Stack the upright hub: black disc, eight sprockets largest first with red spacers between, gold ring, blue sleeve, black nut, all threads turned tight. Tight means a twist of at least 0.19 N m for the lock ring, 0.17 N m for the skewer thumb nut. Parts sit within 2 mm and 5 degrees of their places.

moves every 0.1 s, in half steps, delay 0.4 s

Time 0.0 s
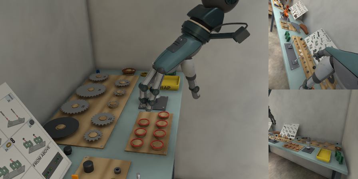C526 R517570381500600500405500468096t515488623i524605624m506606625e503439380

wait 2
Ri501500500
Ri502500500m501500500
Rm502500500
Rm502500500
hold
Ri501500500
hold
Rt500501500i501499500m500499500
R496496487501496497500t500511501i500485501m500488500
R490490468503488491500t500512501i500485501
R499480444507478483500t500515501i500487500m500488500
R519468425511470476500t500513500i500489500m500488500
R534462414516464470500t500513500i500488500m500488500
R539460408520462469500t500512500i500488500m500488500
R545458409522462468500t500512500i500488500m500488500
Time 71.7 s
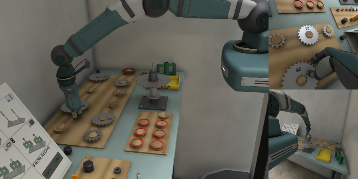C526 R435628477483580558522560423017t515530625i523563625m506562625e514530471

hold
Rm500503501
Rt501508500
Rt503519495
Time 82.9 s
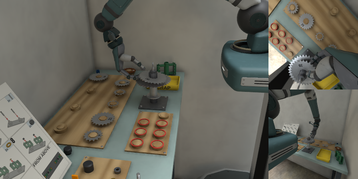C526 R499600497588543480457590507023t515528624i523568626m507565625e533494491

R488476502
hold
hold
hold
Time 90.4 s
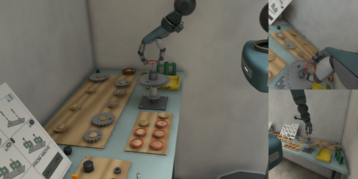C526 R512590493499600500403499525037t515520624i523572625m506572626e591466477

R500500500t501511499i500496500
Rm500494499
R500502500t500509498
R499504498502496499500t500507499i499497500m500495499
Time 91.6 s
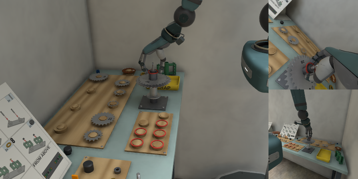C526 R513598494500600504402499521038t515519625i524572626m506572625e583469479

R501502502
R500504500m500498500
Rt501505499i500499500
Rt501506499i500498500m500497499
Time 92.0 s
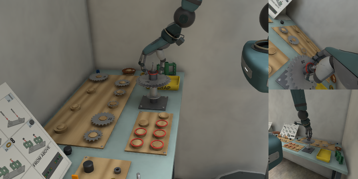C526 R513599494500600504402499521038t515519625i523572626m506572625e583469479

Rm500496499
Rt500506499i500497500
hold
R500504500502498499500
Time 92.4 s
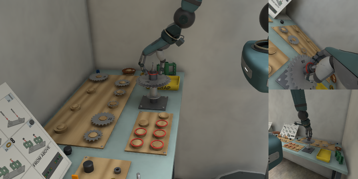C526 R513599494500600504402499521038t515519625i524572625m506572626e582469479

R500514500502496499500t500505499i500498500
R500520500502496499500t500504499m500497499
R500520500504496499500i499499499
R500516500502496499500t500504500i499499500
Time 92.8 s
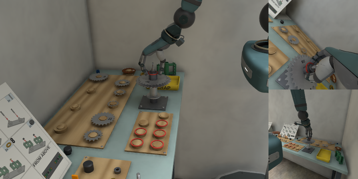C526 R513599494500600504402499521037t515520625i524572625m506572626e582469479

hold
Rt500508499i500497500m500496499
hold
Rt500506499i500498499
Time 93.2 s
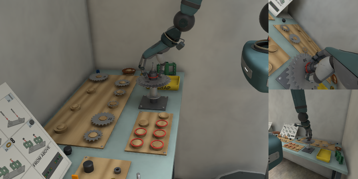C526 R513603494500600506402499517037t515519624i524572625m506572625e578471480

Rt500503500i500499500m500498500
Rt500499500i499500500m500499500
Rt500497500i500503500m500502500
Rt500495500i500505500m500504500
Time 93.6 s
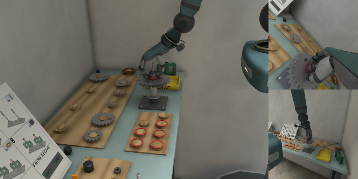C526 R513603494500600506401499517037t515520625i524572626m506572625e578471480

Rt500494500i500508500m500508500
Rt500494500i500508500
Rt501495500i500507500m500503500
Rt501496500
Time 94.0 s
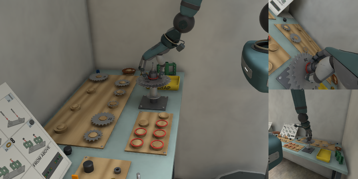C526 R513603494500600506402499517039t515518625i523572625m506573626e578471480

R500492500
R500478500
R500474500t500502500i500498500
Rt500503500i500497500
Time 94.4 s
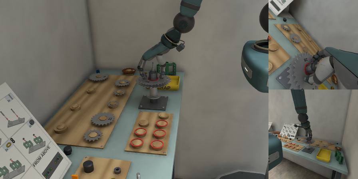C526 R513604494500600506402499517052t515513624i524581625m507580626e578471480

R500496500
hold
hold
R495496512494510500500t500511500i500488500m500487500
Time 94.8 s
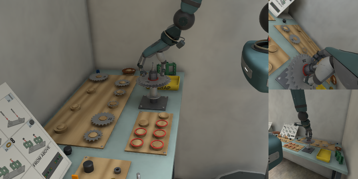C526 R513600494500600506402499517055t515511625i524582625m507579626e581470479

R488494523487522498500t500512500
R483490534480534496500t500511500i500488500m500487499
R480486542476542497500t500499500m500493499
R475484548474548498500i500495500
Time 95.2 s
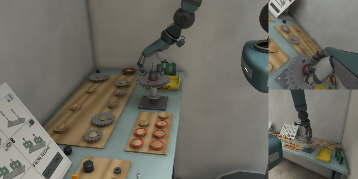C526 R513600494500600506402499517051t516513625i524580625m507579626e582469479

R474488550472550498500t501510498i500497499m500496499
R477486549474550498500t501511498i500497499
R480486550474550498500t501511498i500497499m500496499
R482486550474550498500t500503501i500500501m500502501
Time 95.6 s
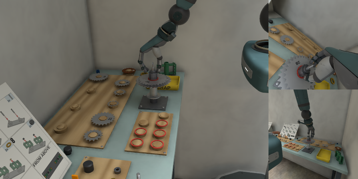C526 R509597500502599490410506543032t514518625i524566626m507564625e581470482

R480488550477550499500t499501501
R482492550477550499500t499501501m500503501
R482498550476552497500t500507499i500496499m500497499
R482502550478552496500t500502500i500500499m499500500
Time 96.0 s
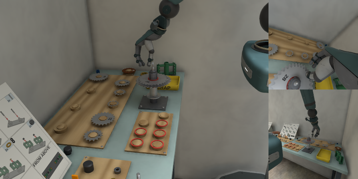C526 R505595508498596473428518567019t516527623i524563625m507561624e580471485

R481506548479550498500m500501500
R481508548480552498500i500502500
R479512548480552498500i500501501
R479518548480552498500
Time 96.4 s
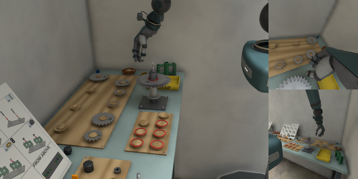C526 R500593518486590459458532585018t515530624i524563626m507563625e577473489

R481522548482552495500
R481526548482552495500
R479530546484554495500
R478536544484554497500
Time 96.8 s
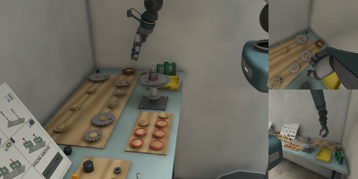C526 R495594527471583453492547588018t515531624i524563625m506564625e572477494

R479540546486554496500
R479542546486554494500
R479546546486554494500
R476548545487554493500
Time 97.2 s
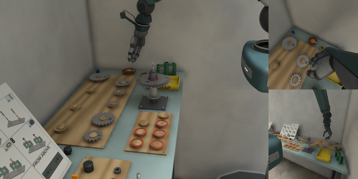C526 R490600537456579457527558577018t515531624i524564626m507564625e565485501

R476548545489554491500
R476546543489552491500
R477544541491548492500
R482534531494540494500
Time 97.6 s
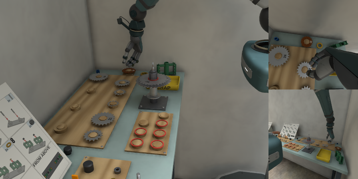C526 R485609547444577469556563553018t515530624i524563626m507564625e558495507

R488524523496528495500
R493512513499514498500
R497504505500506500500
hold
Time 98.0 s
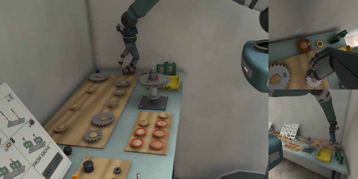C526 R480619557440579485575562523018t515530624i524563626m507564625e551510513

hold
B501500500
B510500500
B524500500
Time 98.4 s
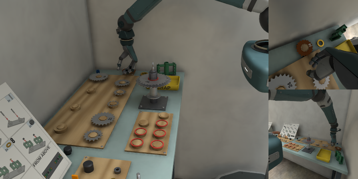C526 R478622561441580491579560511018t515530624i524563626m507564625e549516515

B537500500
B541500499
B535500499
B519500500
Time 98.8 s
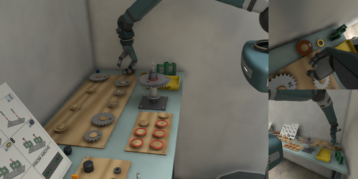C526 R477621561440580492579560511018t515530624i524563626m507564625e548516516

hold
hold
hold
hold
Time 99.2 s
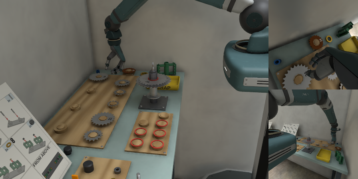C526 R461622565441580492579560511018t515530624i524563626m507564625e533516519

hold
hold
R500520500
R499540498
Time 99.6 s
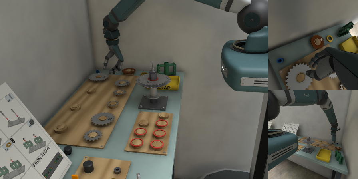C526 R460622565440580492579560511018t515530624i524563626m507564625e531516519

R491536497
R480520496
R476506497
R476504497
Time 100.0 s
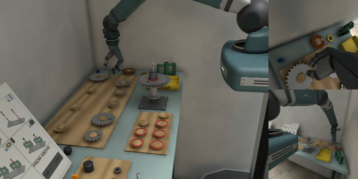C526 R460625565441580491579560511018t515530624i524563626m507564625e531519520

R474504496
R475504495
R482504497
hold
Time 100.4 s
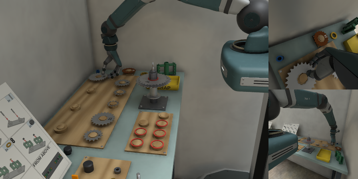C526 R457628564441580491579560511018t515530624i524564626m506563625e528524520

Rm500502501
hold
Rt500507500
Rt502518496
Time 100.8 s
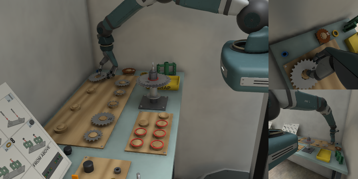C526 R453628563441580491579560511017t515530624i524563626m506562625e527527519

Rt503518495
Rt504520493m500502501
Rt504522491
Rt504523489
Rt504523487
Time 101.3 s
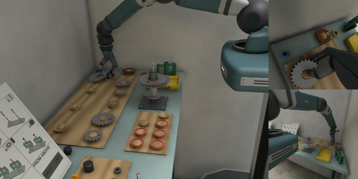C526 R453628563441580491579560511011t515536624i524563626m506562625e527527519

Rt504523486
Rt503523486
Rt503521487
R506508500t502520489
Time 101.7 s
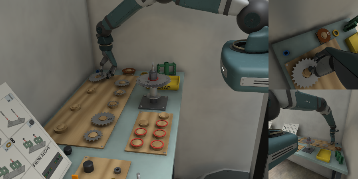C526 R452628563440580492579560512005t517545622i524566626m506564626e527527519

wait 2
R506496500
R504482499
R499472498t502516491
R495470497500498500500t501507497i499494499
R491470499t500502500m500497499
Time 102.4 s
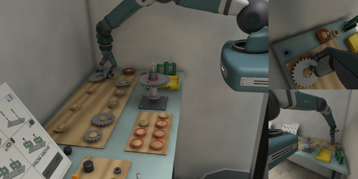C526 R452627563440580492579561511003t517548620i524567626m506565626e527527519

R487470498t500500501
R483472499499498498500
R485476498
R491486499
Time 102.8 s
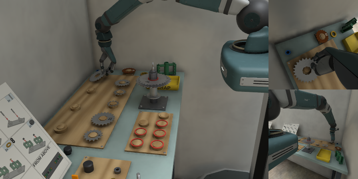C526 R451622563440580491579561512000t517557616i524567626m507567627e528524518

hold
hold
hold
Rt499491504i499492498m500493497
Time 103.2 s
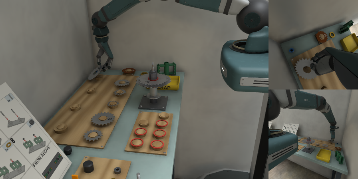C526 R448617563441580490579560512000t517555618i524566626m507566627e527524517

Rt500499500i499487496m499488495
Rt501509495i498485495m499486494
Rt503517491i499491497m499492497
R500492500
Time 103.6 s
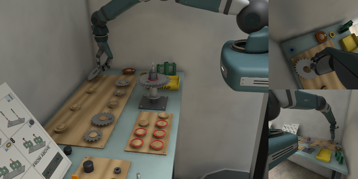C526 R448617562441580490579560512000t517553619i524565626m507566626e527524517

R500476500
R503460497500496500500
R508450493499490498500t502516491i498491497
R516440483497478497500
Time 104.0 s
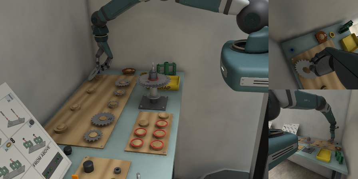C526 R448616562441580490579560512000t516550620i524560625m506561625e527524517

R528432468496462493500
R538426459493450492500
R541426456491446492500
R541426456491444492500t503517491i499490497
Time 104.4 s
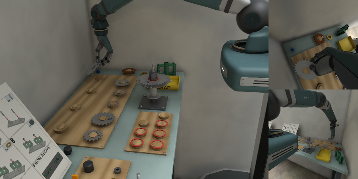C526 R449608561442580487579560516000t516551620i524561625m506561625e528519516

R541426456489444493500
R539428457489444493500
R538434455487446493500
R536444455487446493500
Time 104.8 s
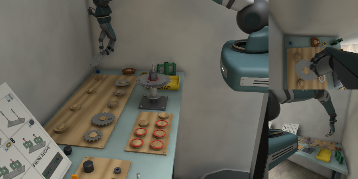C526 R457593552455582464571557541000t516551620i523561625m506561625e533505513

R537450457486444494500
R537458457484444495500
R536466455484446495500
R536474455484446495500
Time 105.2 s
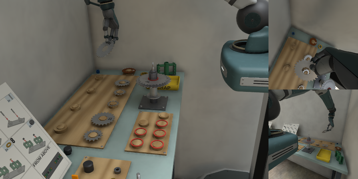C526 R466578541477580444553559561000t516552620i524562626m506562625e539495508

R534480456482446497500t503517490m500493498
R534486456482446497500
R534494456482446497500
R534502456480446498500
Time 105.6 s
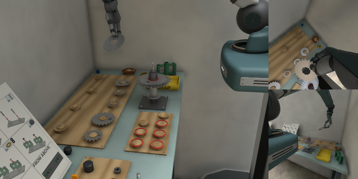C526 R475569531506573432528564571000t516552620i524562626m506562625e543489504

R534508456480448496500
R534514456480448496500t503518490m500491497
R534520456480448498500
R534524456479448498500
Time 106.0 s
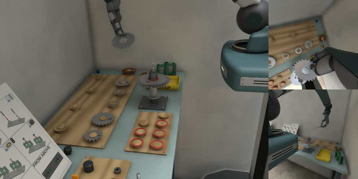C526 R484567520538562432497574567000t516552620i524562626m506562626e545485500

R534526454479448498500
R532528454479448498500
R533526456479448498500
R533526458478450496500
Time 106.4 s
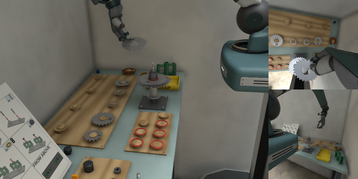C526 R492570511561553441479582552000t516552620i524562626m507562626e545484497

R533524458478452496500t503518489
R527522464480458498500
R521516473485468498500
R514510485491480499500
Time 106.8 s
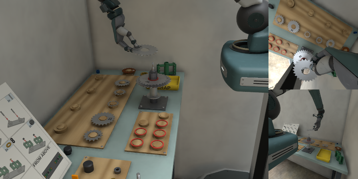C526 R500576501583543464463590524000t516552620i524562626m507562626e543484492

hold
Rt503519488i498488496
hold
R501498502500500500500
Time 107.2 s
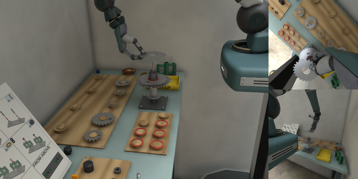C526 R505579495590539480461592505000t516553620i524562626m507562626e542484489

R498504501499498504500
R496516501499496511500
R496534501500494513500
R500550500501496510500
